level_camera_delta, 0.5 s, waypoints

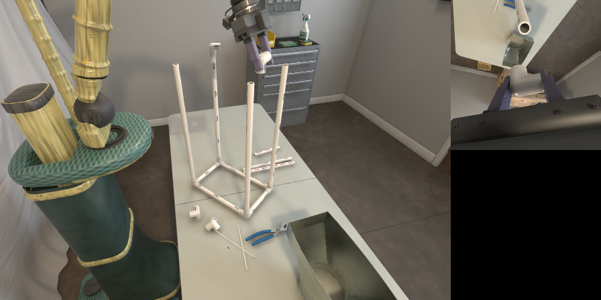R 98 210 645, 35 90 -25, 59 0 81, 46. Camera 919, -2 61 79, 100 3 0

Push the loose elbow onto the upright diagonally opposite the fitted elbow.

R486521535500505500490
